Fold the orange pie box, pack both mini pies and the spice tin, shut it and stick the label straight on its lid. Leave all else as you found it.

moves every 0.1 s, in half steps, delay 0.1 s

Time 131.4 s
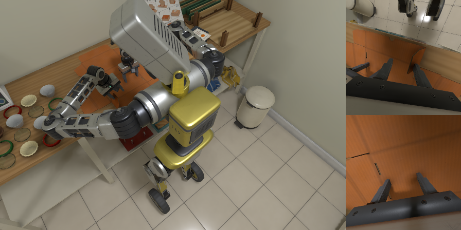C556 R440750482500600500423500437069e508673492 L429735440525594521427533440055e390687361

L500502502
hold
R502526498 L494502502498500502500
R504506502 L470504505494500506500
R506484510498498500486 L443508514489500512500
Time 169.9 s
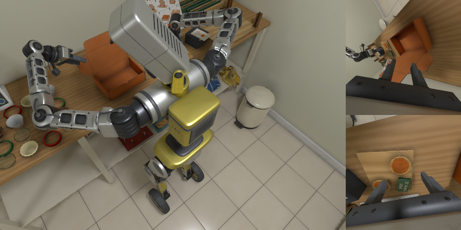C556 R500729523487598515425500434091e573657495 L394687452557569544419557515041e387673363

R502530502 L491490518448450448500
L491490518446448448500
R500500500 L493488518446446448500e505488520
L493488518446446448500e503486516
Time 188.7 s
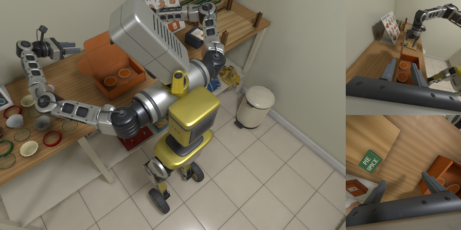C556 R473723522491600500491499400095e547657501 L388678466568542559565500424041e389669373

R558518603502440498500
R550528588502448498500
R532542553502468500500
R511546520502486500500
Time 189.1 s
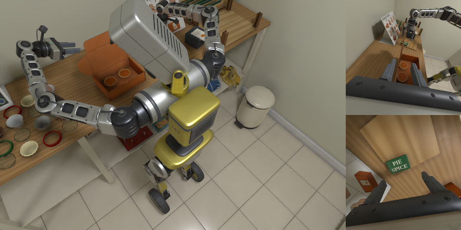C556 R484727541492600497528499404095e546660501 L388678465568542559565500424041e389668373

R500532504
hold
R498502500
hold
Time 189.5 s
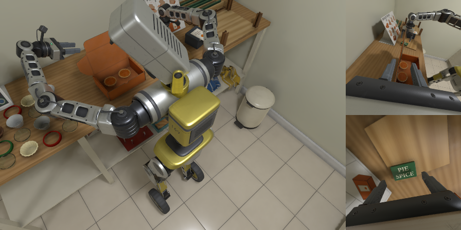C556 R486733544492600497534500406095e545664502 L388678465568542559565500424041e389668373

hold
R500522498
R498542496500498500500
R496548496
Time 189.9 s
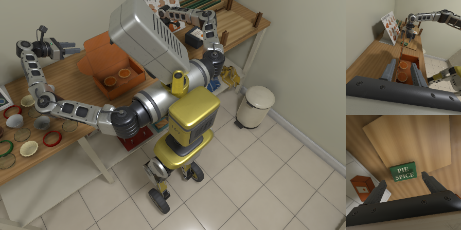C556 R486737544492600497535500406095e545665502 L388678465568542559565500424041e389668373

R498540498
R500532498e492506500
R500524500e492504500
R498512500
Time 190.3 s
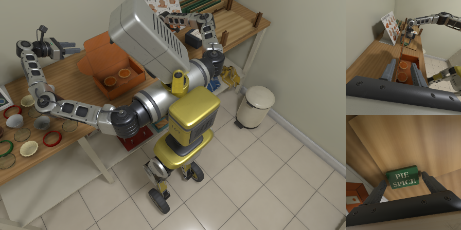C556 R485746543492600497535500406095e543668502 L388678466568542559565500424041e389668373

R500504500
hold
R502498500500500500497
R500500500
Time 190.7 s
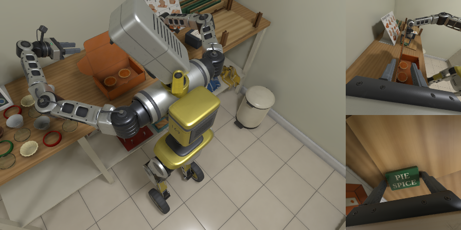C556 R485746543492600497535500406095e543669502 L388678465568542559565500424041e389668373

R500500500500500500497
hold
R500500500500500500497
hold
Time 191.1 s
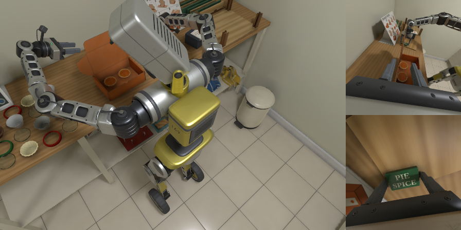C556 R485746543492600497535500406086e543669502 L388678465568542559565500424041e389668373

R500500500500500500497
hold
R500500500500500500497
hold
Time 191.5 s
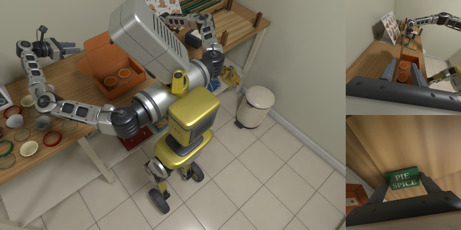C556 R485746543492600497535500406080e543669502 L388678465568542559565500424041e389668373

R500500500500500500497
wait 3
R500474500
R496448496500502500500
R483434471500516500500
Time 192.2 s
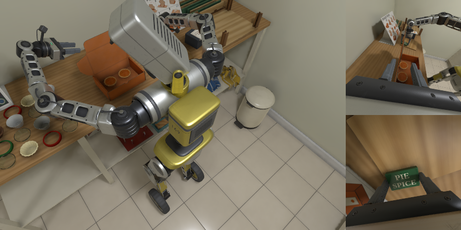C556 R485744543492600497535500406079e543668502 L388678466568542559565500424041e389668373

R468434445500532500500
R455442422500546500500e510460498
R446452408500556500500e496462498
R442460401498558500500e484468497
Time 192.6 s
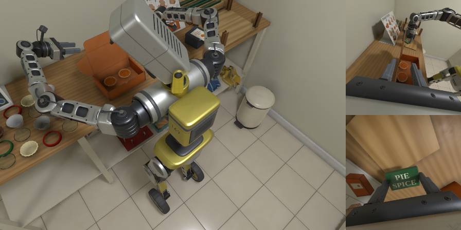C556 R479730532491600499514500401079e547660501 L388678466568542559565500424041e389668373

R442466403498556500500e470470497
R438478403498550500500
R430490403498544500500
R426496405500540500500
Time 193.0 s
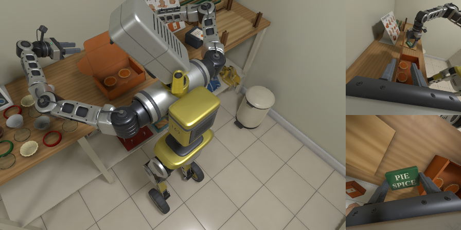C556 R464723508492600503469500405079e536653500 L388678465568542559565500424041e389668373

R428502405500538500500e423488485
R428502405498536500500e415486476
R426502405498536500500e413490470
R426502405500538500500e410494462
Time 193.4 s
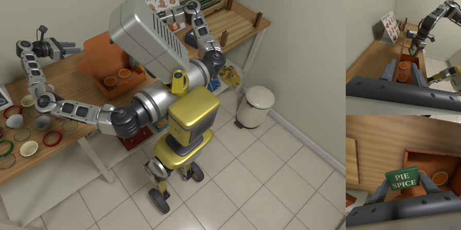C556 R449723490493600505446500416079e522651497 L388678466568542559565500424041e389668373

R430506409500536502500e410500456
R445530428500528502500
R462556450500518500500
R481574477498510500500
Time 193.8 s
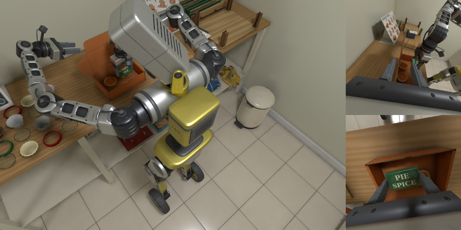C556 R434726471494600507427500432079e504652489 L388678465568542559565500424041e389668373

R494580494
R500568500500500502500
R502552502e492522496
R502536500
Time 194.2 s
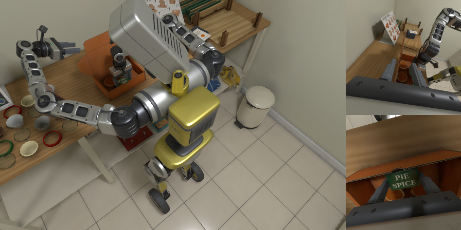C556 R432743468495600506424500435079e498662486 L388678466568542559565500424041e389668373

R500524500
R500514500
R500506500500500500510
hold
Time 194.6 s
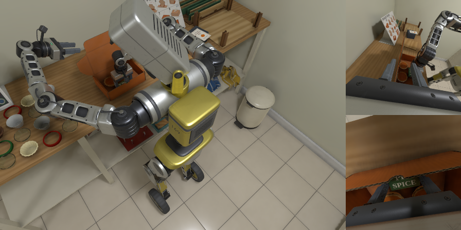C556 R432748468494600506424500435079e497664486 L388678466568542559565500424041e389668373

hold
hold
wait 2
R500506502 L519514525
R500512500 L536526548500502500500
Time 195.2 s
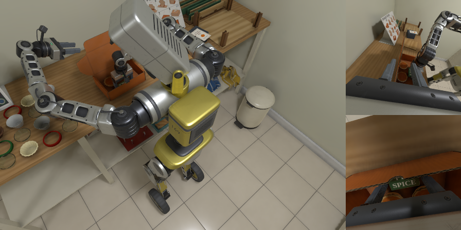C556 R432748467494600506424500435089e497664486 L388678466568542559565500424041e389668373

R502518500 L542528548
R500518500 L533522533500500500460
L517512517
R500518500 L504506506
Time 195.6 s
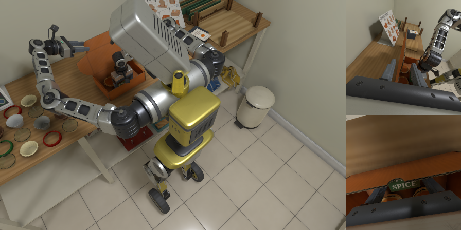C556 R432749467494600507424500435089e497665485 L397684475569542559565500424011e391672379

hold
L500502500504500502500
L504504494523500519500e488510457
L511508488546500538500
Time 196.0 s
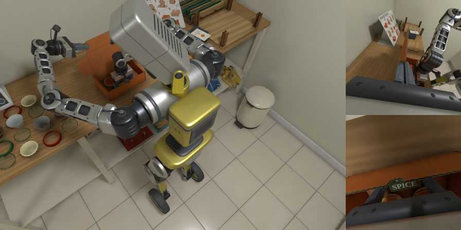C556 R432750467495600506424500435089e497665485 L397684475568542559565502424002e391672378

L515514483566500555500
R500518500 L517522481577500567500
L515530483583502572500e508566410
L513534487583502572500
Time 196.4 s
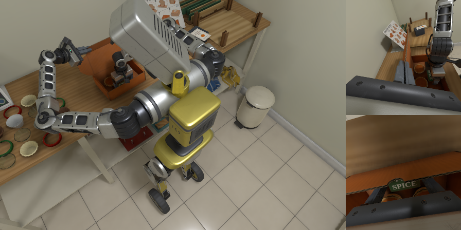C556 R432750468494600507424500435089e497665485 L401686470550532581549567444002e388684355

L508536492577502565500
L504536496569502561500
L502536502567502561500e566616511
L498536506569502561500e594632544
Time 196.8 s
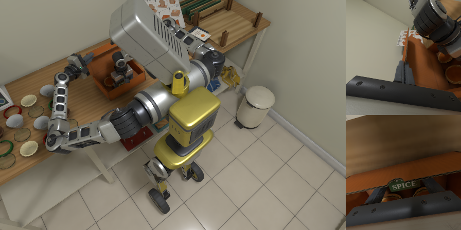C556 R432750468495600506424500435089e497665485 L403692468541503591505600495002e399706349

L494536508569500561500e603614570
L489534512566498557500e581572578
L491524512542498536500
L498502504488496491500
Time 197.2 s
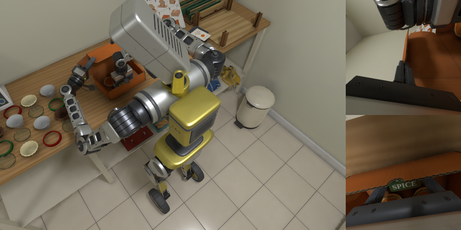C556 R432749468494600507424500436089e497665485 L402698469547478586467586539002e413722361

L504486496446496454500
L504478496434498443500
L500476500434500443533e426420457
R502498500 L500476502438502445500
